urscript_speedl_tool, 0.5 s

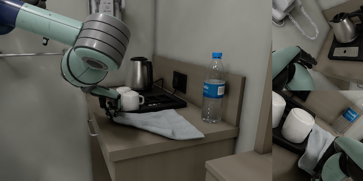R -88 306 735, 13 99 4, 97 -13 20, 0, tips 15 38 125, 17 54 126, 6 44 66, -10 42 58. L -338 43 913, 0 100 0, -44 0 -90, 96, tips 15 12 123, 21 -106 124, 4 -106 125, -13 -107 122. Camera 1135, 0 27 96, 100 0 0

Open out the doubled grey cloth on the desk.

speedl(in_tool([0.000, 0.000, 0.000, 0.00, 0.00, 0.00]), a=5) # right
rq_move(205) # right
set_thumb([0.000, -0.024, -0.001]) # right
set_index([-0.003, 0.026, -0.002]) # right
set_middle([0.000, -0.002, 0.009]) # right
set_ring([0.000, -0.004, 0.011]) # right
speedl(in_tool([0.000, 0.000, 0.000, 0.00, 0.00, 0.00]), a=5) # left
rq_move(0) # left
set_thumb([0.000, 0.000, 0.000]) # left
set_index([0.000, 0.000, 0.000]) # left
set_middle([0.000, 0.000, 0.000]) # left
set_ring([0.000, 0.000, 0.000]) # left
